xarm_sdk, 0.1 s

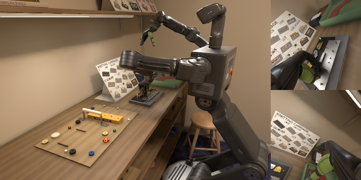R 562 -178 385, 0 0 -100, 100 0 0, 96, tips 15 -12 123, 21 106 124, 4 106 125, -13 107 122, -28 104 102. L 446 9 52, -1 0 -100, -87 50 1, 19, tips 16 -29 124, 24 -64 125, 6 -64 125, -10 -41 57, -21 -41 52. Base. Camera -220 1031 574, 56 -74 -37, -80 -59 -1
right.set_servo_cartesian([562.5, -178.0, 384.7, -179.9, 0.0, 90.0])
right.set_gripper_position(850)
right.move_thumb(15.0, -12.0, 123.1)
right.move_index(21.1, 105.6, 124.2)
right.move_middle(4.0, 106.3, 125.3)
right.move_ring(-12.5, 106.7, 121.6)
right.move_little(-28.1, 104.4, 102.2)
left.set_servo_cartesian([446.4, 8.7, 52.4, 179.5, -0.2, -120.0])
left.set_gripper_position(172)
left.move_thumb(16.3, -29.5, 124.0)
left.move_index(23.8, -63.6, 124.6)
left.move_middle(6.2, -64.2, 125.0)
left.move_ring(-9.6, -40.9, 57.4)
left.move_little(-21.4, -41.0, 51.8)
base.move(0.0, 0.0, 0.0)

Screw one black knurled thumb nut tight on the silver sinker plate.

right.set_servo_cartesian([562.6, -177.7, 384.8, -179.9, 0.0, 90.0])
right.move_thumb(14.9, -12.0, 123.1)
left.set_servo_cartesian([447.3, 8.4, 53.1, 179.6, -0.4, -119.8])
left.set_gripper_position(168)
left.move_thumb(15.9, -28.8, 123.4)
left.move_index(23.6, -64.8, 125.1)
left.move_middle(5.3, -65.3, 125.2)
left.move_ring(-9.6, -40.9, 58.4)
left.move_little(-21.0, -40.7, 52.1)
base.move(0.0, 0.1, 0.0)
